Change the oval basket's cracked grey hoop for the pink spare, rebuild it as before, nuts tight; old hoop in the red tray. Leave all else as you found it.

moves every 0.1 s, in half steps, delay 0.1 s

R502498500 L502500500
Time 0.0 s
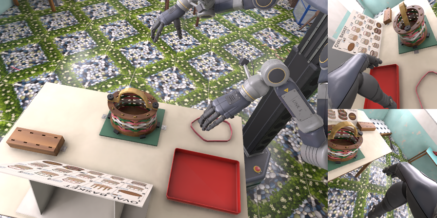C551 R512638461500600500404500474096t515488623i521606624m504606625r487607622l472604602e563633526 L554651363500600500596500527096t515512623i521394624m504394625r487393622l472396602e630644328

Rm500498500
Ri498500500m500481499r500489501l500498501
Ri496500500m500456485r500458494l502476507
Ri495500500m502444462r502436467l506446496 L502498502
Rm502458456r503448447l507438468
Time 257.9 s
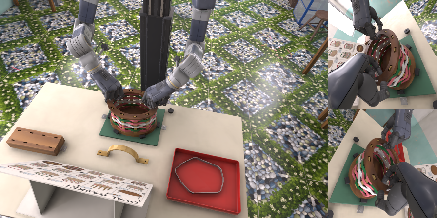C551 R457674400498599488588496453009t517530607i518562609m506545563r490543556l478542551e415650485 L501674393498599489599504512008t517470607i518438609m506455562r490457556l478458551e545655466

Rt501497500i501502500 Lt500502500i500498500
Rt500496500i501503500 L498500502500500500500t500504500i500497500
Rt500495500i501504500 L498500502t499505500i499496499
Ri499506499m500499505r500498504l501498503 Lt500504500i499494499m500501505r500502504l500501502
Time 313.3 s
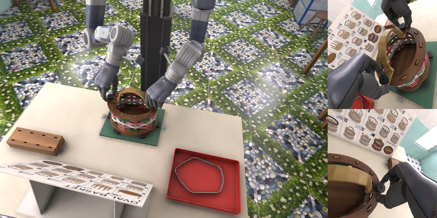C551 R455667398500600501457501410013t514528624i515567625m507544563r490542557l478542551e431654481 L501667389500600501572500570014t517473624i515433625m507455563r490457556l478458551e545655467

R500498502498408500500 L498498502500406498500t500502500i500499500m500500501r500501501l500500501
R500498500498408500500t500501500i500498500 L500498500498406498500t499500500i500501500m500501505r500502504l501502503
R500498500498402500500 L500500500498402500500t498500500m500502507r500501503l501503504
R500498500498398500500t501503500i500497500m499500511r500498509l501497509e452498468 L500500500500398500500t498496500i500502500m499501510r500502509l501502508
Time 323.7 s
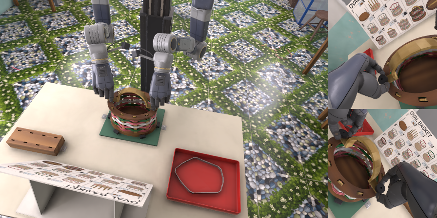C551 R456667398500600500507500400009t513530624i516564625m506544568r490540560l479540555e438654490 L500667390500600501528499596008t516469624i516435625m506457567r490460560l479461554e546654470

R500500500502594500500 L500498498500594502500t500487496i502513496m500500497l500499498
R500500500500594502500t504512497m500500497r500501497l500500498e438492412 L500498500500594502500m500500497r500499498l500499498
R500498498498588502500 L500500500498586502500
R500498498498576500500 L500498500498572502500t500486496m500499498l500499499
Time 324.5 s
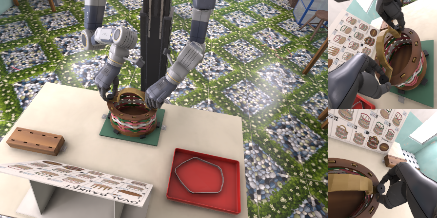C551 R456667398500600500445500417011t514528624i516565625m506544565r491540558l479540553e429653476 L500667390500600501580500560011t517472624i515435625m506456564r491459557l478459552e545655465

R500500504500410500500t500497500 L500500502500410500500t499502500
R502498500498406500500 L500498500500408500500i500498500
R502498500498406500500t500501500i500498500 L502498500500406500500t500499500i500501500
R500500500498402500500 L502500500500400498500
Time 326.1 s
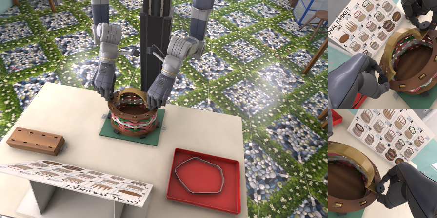C551 R455667398501600501461501408009t513530624i516564625m507544566r490541558l478541553e432654483 L501667390500600501568500573008t516469624i515435625m507457565r490459558l479460553e545655468

R500498500500578502500 L498498500500576500500t499492498i501507499m500499498
R502498498498562500500 L500498500500562502500t500489497i501507498r499499499
R502496498498534500500t505513496i501489497m500501499r499501499l500501499 L498498502500536502500t497487496i502509497m500499499l500499499
R502496500500512502500 Li502511497
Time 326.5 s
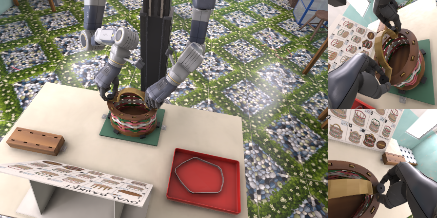C551 R455667398500600500426500433009t513530624i516564625m507544563r490541557l478542552e428651468 L501667389499600500593501538010t519470624i515434625m507456563r490458557l478459551e545654459

R502498502 Lt495487496r500499499
hold
hold
R502498500500484500500t503508498i501491498r500501499 L496500504500486500500t497491498i502508498
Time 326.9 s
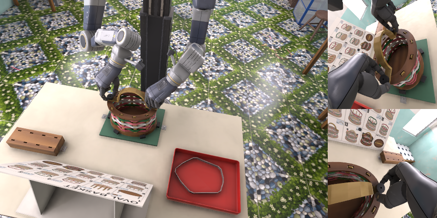C551 R455667398500600500425500434009t514531624i515565625m507545563r490542556l478542551e428651467 L501667389499600500593501538010t517470624i515434625m507455563r490457556l478458551e545654459

R500500500500464500500t501502499i500497499r500501500e494506536 L496500506502466500500t500497499i501502499
R500500502500440498500t499499500i500501500r500499500 L496500506502442498500t502501500i500499500
R502500502500418498500t499498500i501503500r500499500 L496500504500420498500t502502500i499497500
R502500502498410500500t499497500 L498500502500410500500t502502500i499496500
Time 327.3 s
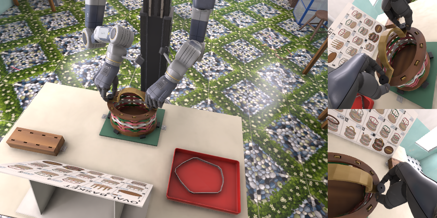C551 R456667398500600501451501413011t515529624i515566625m507545563r490542556l478542551e428653475 L501667389500600501576500565012t516472624i515434625m507455563r490457556l478458551e545654465

R500496500496410500500 L500498502500408500500i500498500
R500496500498410500500t500501500i500498500 L500498502500408500500i500501500m500501503r500502502l500501502
R498500500498404500500t500501500m500500501r500500501l500500501 L500500502500404498500t498501500m500501506r500501504l500501503
R498500500498400500500t500502501i499497500m500499511r500499510l501497508 L498500500500400498500t497497500m500501511r500502510l501503508
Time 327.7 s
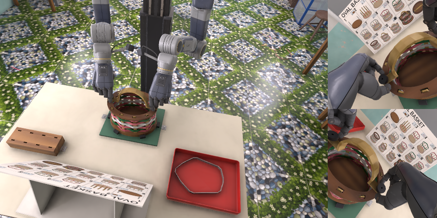C551 R456667398500600500526500404013t515528624i516567625m507545563r490542556l478542551e437654488 L501668390500600501508499600014t517473624i515432625m507456566r490459558l478459552e546654468

R498498500498408500500t501499501i500499500e426492454 L498498500498408500500t498499500i501500500l501502507
R498498502500428500500t501505499i501494498m500500507r500499506l501498505 L500498502498428500500t499494499i501505499m500500504r500500504l501501504
R500500504500480500500t501512497i502489497m500500499r500501498l500500499 L502498502500480500500t501490498i502510498m500500497r500499498l500499498
R504500506500534500500t501515496i502486496m500500497r500500497l501500497 L502498504502536500500t501487497i502513497m500500497r500500497l501500497
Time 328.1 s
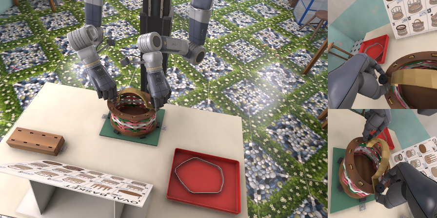C551 R455667397500600500567500425010t515529624i516565625m507544572r490540564l479539558e426653482 L500667389500600500463500593009t515470624i516434625m507456572r490459564l479461558e543654459

R504498506500576500500m500500497r500500497 L504498506500576500500t501489497m500500497r500500497l501500497
R504498506502596500500t502511497i501489497m500500497r500500497l501501498 L504498504500596500500t500488497i501512497m500500497r500500497l501499498
R504498504500598500500t504512497i501488497m500500497l500501498 L502498502498598502500i501512497l500500498
R502500500500594502500m500500497r500500497l500500498 L502498498498594502500m500500497r500500497l500500498
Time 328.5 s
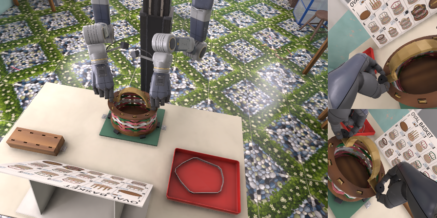C551 R455667398500600500518500402009t513530624i516564625m507544569r490541561l479540555e437654489 L500667390500600501516498599007t517468624i516435625m507456569r490459561l479460555e546654468

R502500500500592502500m500500497r500501497l500500498 L500498498498592502500m500500497l500500498
R502500500500594500500m500500497l500501498 L500498498498594502500t499488496m500500497r500499497l500499498
R502500500500590500500 L502498498498590502500
R502498498498578502500t505513496m500501498r500501498l500501498 L502498498500576502500t499486496i502511497m500499498r500499498l500499499
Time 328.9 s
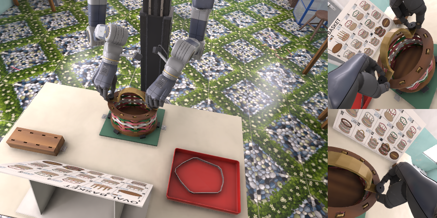C551 R455667399501600500445501416009t513530624i516563625m507544565r490542558l478541552e428653476 L501667390500600500580499560007t519469624i515436625m507456565r490459558l479460552e545654465

R502498498498548502500t503508498i501493498r500500499l500500499 L500498500500548502500t497491498i501507498m500500499
R502498500500496500500t501502500i500499500m500500501r500500501l500499500 L498500504500498502500t496498500i501502500m500500501r500500501
R502500502502452500500t501499500i500501500l500499501 L496500506500454500500t496501500i501500500r500501501l500501501
R502500502500426500500t501498500i500502500r500500501 L496500504500426500500t496502500i500498500
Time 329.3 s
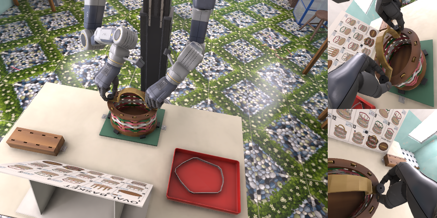C551 R455667398500600501442501418011t513528624i515565625m507544565r490542558l478540552e428653475 L501667390500600500582500557009t519470625i516435625m507456565r490459558l478459552e545654465

R502500502500414500500t500497500i500503500 L500500502500414500500t499503499i500497499
R500498500498410500500 L502498500500412500500i500497500
R500496500498410500500 L500498500500410500500i500498500
R500498500498408500500t501500500i501499500m500499503r500500502l501500502 L500500500500406500500t500501500i500501500m500500501r500500501
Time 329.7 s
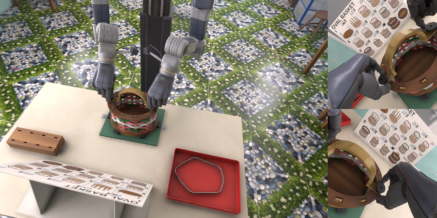C551 R456667398500600501495501400015t513526624i515568625m507544565r490542558l478540552e436654488 L501667390500600501539499592014t517473624i516432625m507456565r490459558l478460553e546654471

R498500500498400500500i500499500m500500506r500498503l501499504 L500500500500400500500t499500500m500501504r500500502l501501502
R498500500498404500500t502502500m499500508r500499508l501499507 L500498500500404500500t498500500i499500500m499500509r500500508l501501507
R500498502498420500500t502506499i500495499m499500505r500499505l500499505 L500498500500420500500t498495499i500504499m499500506r500500506l501501506e484496432
R500498504500462500500t501503500i500497500m499500504r500500504 L500498502500462500500t499491498i501509498m500499501r500500502l500499501
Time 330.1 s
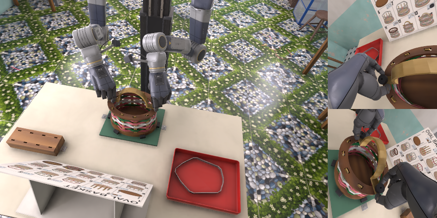C551 R455667398500600500565500424013t515528624i515567625m506543573r490540565l479539559e428653482 L500667389499600501464499593013t516473624i515432625m506457573r490460564l479461558e543654459

R502498504500514500500m500500501 L504498502500514498500t501487497i502513497m500500497r500500497l501500497
R504498506500558500500t500506499i501493498m500500499r500500499l501501499 L504498506500560500500t500492498i501509498m500500497l501500497
R506498506500588500500t501509498i501491497m500500497r500500497l501501497 L504498506500588502500t500492498i501509498m500500497r500500497l501499498
R504498504500600500500t502510497i501490497m500500497 L502498504500598502500t499490497i501511497m500500497r500500497l500500498
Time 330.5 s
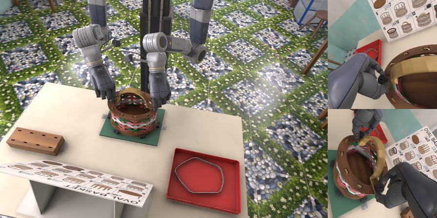C551 R455667398500600500545500411010t514529624i516564625m506543573r490540565l479539559e432654485 L500668390500600501488499599008t516469623i516435625m506457570r491460562l479461556e545654463

R502498502500598500500t503512496i501490497m500500497r500500497 L502498500498596500500m500500497l500500498
R502500500500592500500t504512496m500500497r500500497l500500498 L500498498498594502500t500489497i502512497m500500497r499500497l500500498
R502500500500590500500t505513497i502488497m500500497l500500498e442496440 L500498498498592502500m500500497l500499498
R502500500500590502500m500500497r500500497l500500498 L502498498498590502500t500488497m500500497r500499498
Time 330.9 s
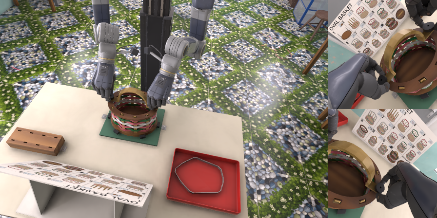C551 R455667399501600501468501405009t513530623i515564625m506543569r490540561l479540555e433654484 L500667390501600501563499578008t516469624i516437625m506456565r490460558l479460553e545655469

R502498498498582502500m500500497r500500497l500501498 L502498498498580502500m500499498l500499499
R502496498498570502500 L500498500500570502500
R502496498500546500500t505514496i501489497m500500497r500501498l500501498 L498498502500546502500t496487496m500499499r499499499l500499499
L496498504500520502500
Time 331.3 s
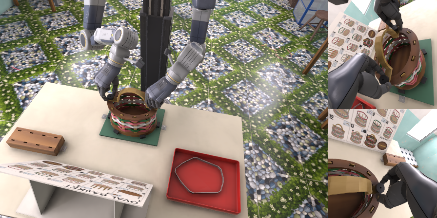C551 R455667398500600500428500431009t513530624i516564625m506543566r491540558l479541553e427652470 L501667389501600500591500541010t520471624i515435625m507456563r491459557l478459552e545654461

R502498502498504500500 L496498506
R502498502m500501499r499501499l500501499 Lt493486496i502513496r500498499
hold
hold
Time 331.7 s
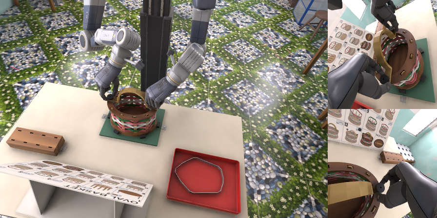C551 R455667398500600500425500434009t513530624i515564625m506544563r490541557l478542551e427651467 L501667389500600500593500538010t520471624i515435625m507455563r490457556l478459551e546654459

Rm500501499r500502499
Rt505512497r500501500 Lt493487496
Rt503506499i501494499 Lt496494499i501506499
R502498498500498500500t500499500i500501500m500499501r500499500 Lt501500500i500499500
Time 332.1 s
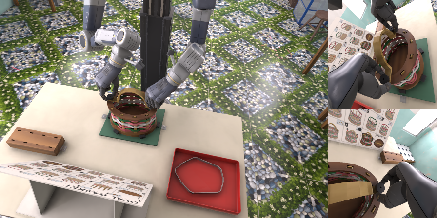C551 R455667398500600500425500434010t513530624i515564625m506545562r490542556l478542551e427651467 L501667389500600500593500538011t519471624i515435625m507455563r490457556l478459551e546654459

R502498498500472500500t500498500i500502500r500499500 L496500504502474500500t500502500i500498500
R502500500500432500500t500497500i500503500 L496500504502432500500t500503500i500497500
R500500504500410500500t500497500i500503500 L498498504500410500500
R500496504500408500500 L498498504500408500500m500500501
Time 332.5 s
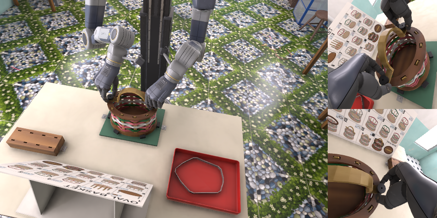C551 R456668398500600501451501413014t513527624i515567626m506544563r490541556l478542551e428653475 L500668389500600501576499565015t519474624i515433625m507455563r490457556l478459551e545655464

R500496502498410500500 L500498502500410500500t498501500i500499500m500501505r500500503l501502503
R500498498498406500500 L500500500498408500500t497501500m500501506r500502506l501502505
R500500498498404500500t502501500i500499500m500500508r500499507l501498506 L500500498498404500500t497499500i500501500m500500506r500504505l500501504
R500500500498400500500 L500500500500402500500m500502504r500502505l500501502
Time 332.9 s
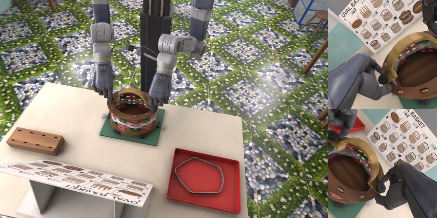C551 R456667398500600501526501404016t513525624i515569625m506544565r490541558l478541552e436654488 L500668390500600501508499600016t517475624i515431625m507456568r490459561l479461555e546655468

R498500502498410500500t501505500i500495500m500500509r500499509l501498507e432492460 L500498500500410500500t498495500i500505500m500500506r500501505l500500504
R498498502500448500500t501504500i501495499r500500504 L500496500500446500500t499497499i500503499
R500500504500482500500t500499501i500498500r500500503 Lt500493498i501508498m500499501r500500501l501500502
R504498506500498500500t501500500i500497500 Lt501488497i502512497m500500497r500500497l501499498
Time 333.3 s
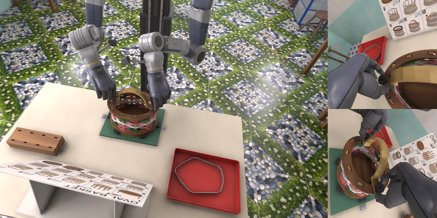C551 R455667397500600500564500423011t515528624i515566625m506544574r490540566l479539559e427653482 L500667389499600500466499594010t515471624i515434625m507457574r490460565l479461559e544654460

R504498506500514500500t501506498i501492498m500500499r500500499l500500499 L504500504500514500500
R502500504500550500500t501512496i502487496m500500497r500500497l500500497 L502500504500552500500m500500497r500500497l501500497
R502500502500584500500t501513496i502485495 L502500502500584500500t499489497i501512497m500500497r500500497l500500498
R502498502500598500500m500500497r500500497 L502500502498596500500t500488496i502512496m500500497l500500498
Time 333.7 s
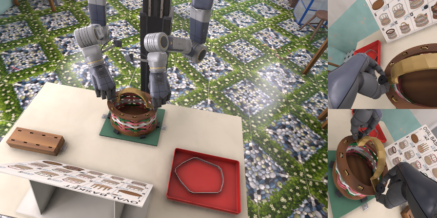C551 R456667398500600500534500406009t514530623i516564625m507544571r490540564l479539557e436654488 L500667390500600501500499600008t516470624i515436625m507457569r490460562l479460555e546655467

R502498502500598500500m500500497r500500497l501501498 L502500502498598500500m500500497r500500497l500500498
R500500502500594500500i502487496m500500497l501501498 L502500500498594502500m500500497r500499497l500499498
R500500500500592500500m500500497r500500497l500501498 L502498498500592502500t499488497m500500497l500499498
R500500500500594502500 L500498498500594502500
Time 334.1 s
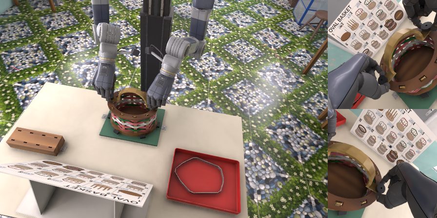C551 R456667398501600500465501406009t514530624i515564625m507544568r490540561l479540555e432654483 L500667390500600501565499576008t516470624i516437625m507457566r490459558l478459553e545655468

R498498500500596502500t503512497m500500497r500501497l500500498 L500500500498596502500i501511497m500499498r500499498l500499498
R500496500500568500500 L500498502498568502500
R502496500500528500500t504513497m500500497r500501498l500501498 L498498504500530502500
R500498502500506500500 Lt495487496i502513496m500499499r499499499
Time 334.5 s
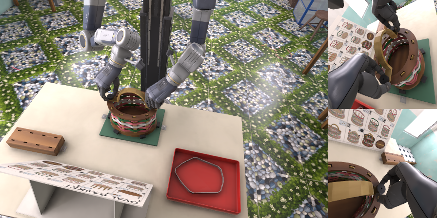C551 R456667398500600500425500434009t513529624i515563625m507544565r490541558l479541553e427651467 L501667389499600500593501538010t519470624i515435625m507456564r490459556l478458551e545654460

Ri502488497m500501498r499501498l500501498
hold
hold
hold
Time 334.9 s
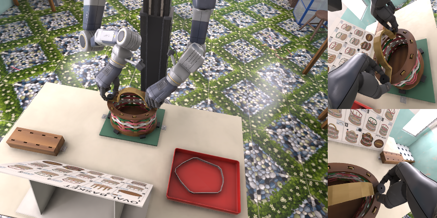C551 R456667398500600500425499434010t514530624i515564625m507545563r490542556l478542551e427651467 L501667389499600500593501538010t519470624i515435625m507455563r490458556l478458551e545654460

Rr500502500 Lt494487496r500499500
hold
L500498502500500500500
hold
